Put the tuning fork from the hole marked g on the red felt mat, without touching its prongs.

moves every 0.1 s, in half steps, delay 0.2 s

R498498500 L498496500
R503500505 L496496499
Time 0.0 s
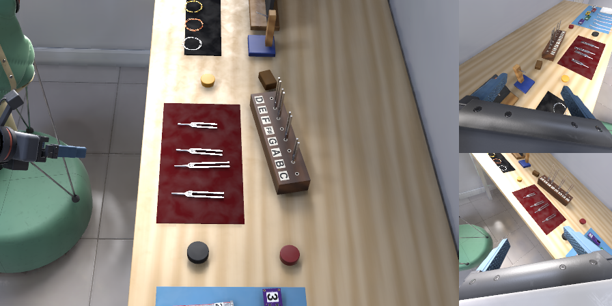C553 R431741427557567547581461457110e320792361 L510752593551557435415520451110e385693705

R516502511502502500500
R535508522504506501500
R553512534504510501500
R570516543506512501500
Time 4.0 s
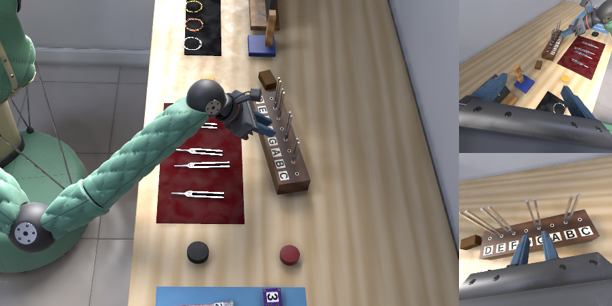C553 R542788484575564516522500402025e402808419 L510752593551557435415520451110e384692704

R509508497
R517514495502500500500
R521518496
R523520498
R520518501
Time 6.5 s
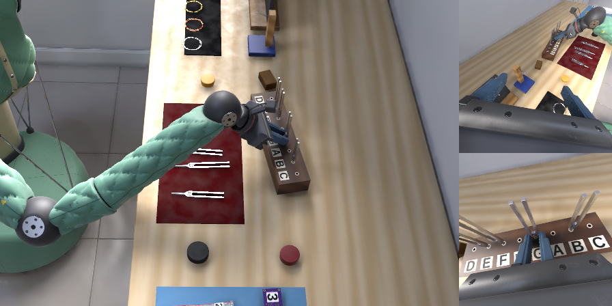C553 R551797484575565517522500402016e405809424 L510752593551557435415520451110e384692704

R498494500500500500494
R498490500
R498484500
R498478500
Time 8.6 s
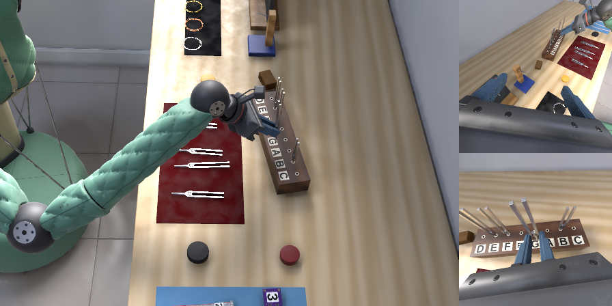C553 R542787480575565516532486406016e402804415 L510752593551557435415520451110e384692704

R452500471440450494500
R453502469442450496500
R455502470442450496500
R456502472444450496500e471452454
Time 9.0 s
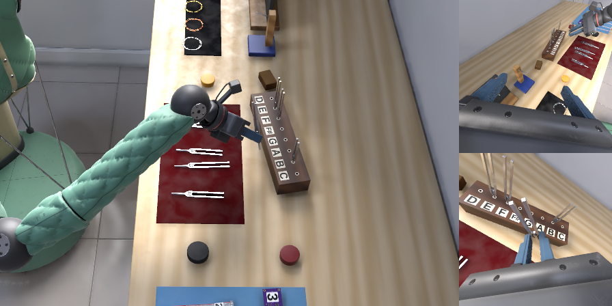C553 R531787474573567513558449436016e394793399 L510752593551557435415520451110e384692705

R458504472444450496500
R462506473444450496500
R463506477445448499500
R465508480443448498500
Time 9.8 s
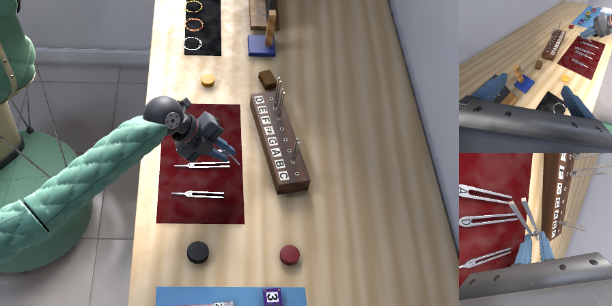C553 R515791463569572507562435543016e380770380 L510752593551557435415520451110e384693705

R475514490447446501500
R477514492447446501500
R481518493447448501500
R479528490451450502500
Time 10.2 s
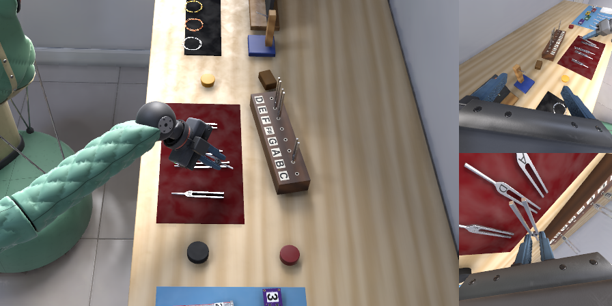C553 R510795460567574505535462586016e377758376 L510752593551557435415520451110e385693705

R479536490459458503500
R483536493475476502500
R489534496492490501500
R494524499
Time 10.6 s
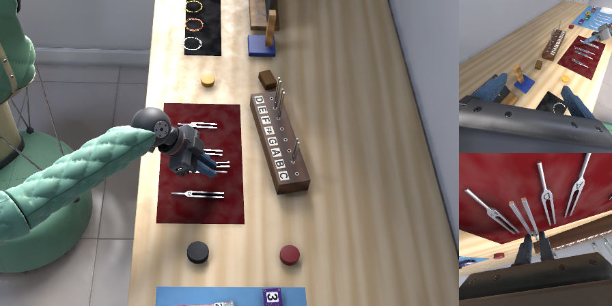C553 R506801458565576502502496600016e375749375 L510752593551557435415520451110e385693705

R496516499
R498508500
R498502500
hold
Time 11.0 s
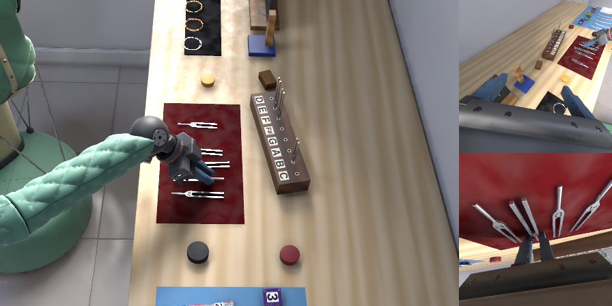C553 R505808458565576502497500600016e375752374 L510752593551557435415520451110e385693705

hold
hold
R498498500500500500510
hold
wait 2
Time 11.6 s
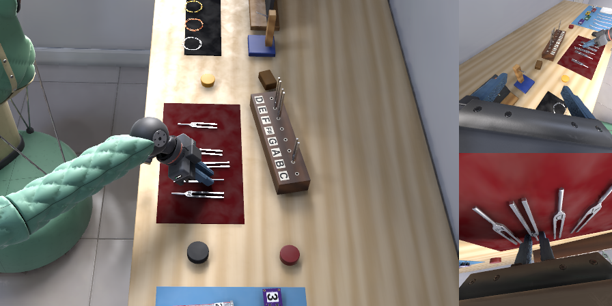C553 R505808458565576502497500600018e375752374 L510752593551557435415520451110e385693705

R498492500
R496478499
R492456501500500502522
R486434500499500508500
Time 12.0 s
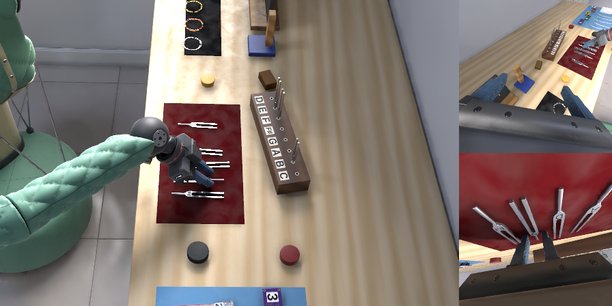C553 R505807458565576502497500600026e375752374 L510752593551557435415520451110e385693705

R478418500500500512540
R467412500499500516540
R460414499499500518540
R454420498499500516522
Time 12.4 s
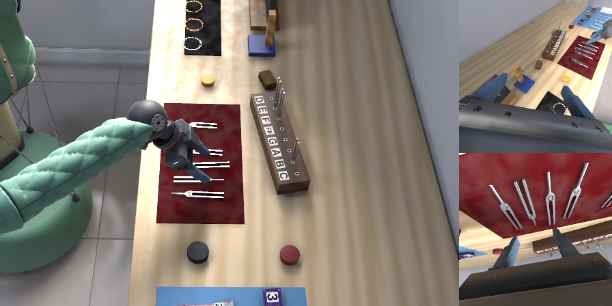C553 R502793458560580502497500600079e374743374 L510752593551557435415520451110e384693705

R456434498500500512500
R466456498
R480476499
R492490501500500502500
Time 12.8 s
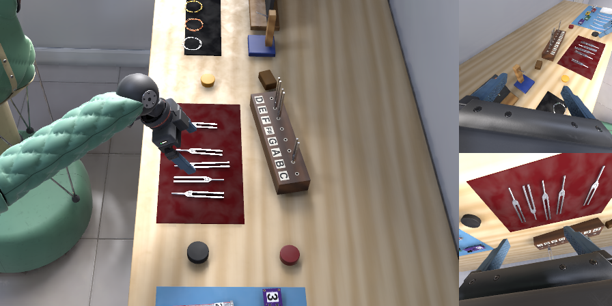C553 R493778457551586501497500600110e371731373 L510752593551557435415520451110e385693705

hold
hold
hold
R496496499
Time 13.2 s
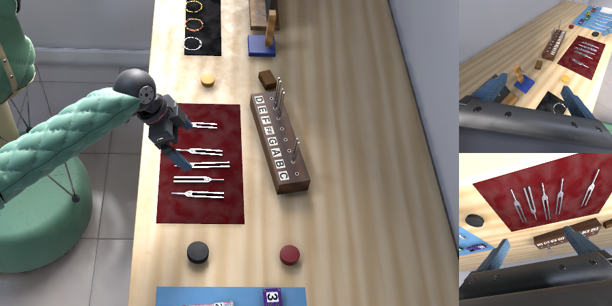C553 R492777457550586501497500600110e370729373 L510752593551557435415520451110e385693705

hold
hold
hold
hold
hold
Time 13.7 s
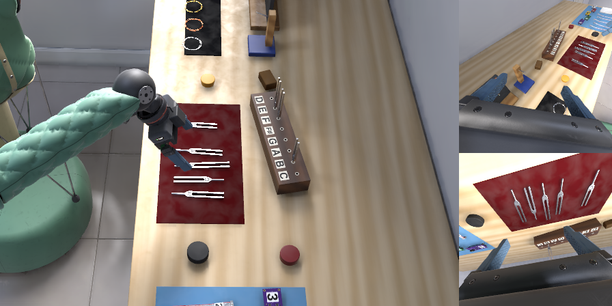C553 R492777457550586501497500600110e369729373 L510752593551557435415520451110e385693705

hold
hold
hold
hold
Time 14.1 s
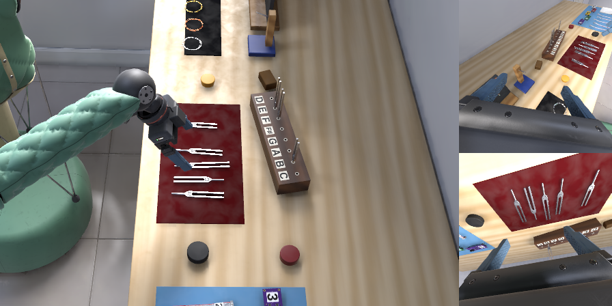C553 R492777457550586501497500600110e369729373 L510752593551557435415520451110e385693705

hold
hold
hold
hold
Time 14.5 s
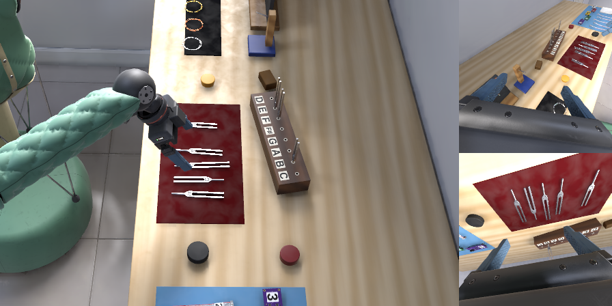C553 R492777457550586501497500600110e369729373 L510752593551557435415520451110e385693705

done
